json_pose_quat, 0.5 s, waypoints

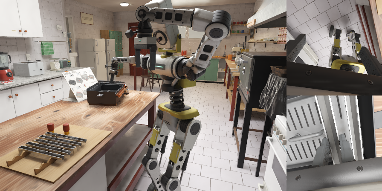R 110 -797 161, 18 -13 -98, -61 -79 0, 22. L 341 216 427, 0 0 -100, 0 -100 0, 110. Base. Camera 772 935 527, -49 -83 -27, -86 51 -1
{"right": {"position": [0.110, -0.797, 0.161], "rotation": [0.033, 0.941, -0.319, 0.105], "gripper": 0.022}, "left": {"position": [0.341, 0.216, 0.427], "rotation": [0.000, 1.000, 0.001, 0.001], "gripper": 0.110}, "base": [0.000, 0.000, 0.000]}

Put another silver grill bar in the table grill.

{"right": {"position": [0.112, -0.800, 0.130], "rotation": [0.034, 0.942, -0.318, 0.105], "gripper": 0.000}, "left": {"position": [0.341, 0.216, 0.426]}}
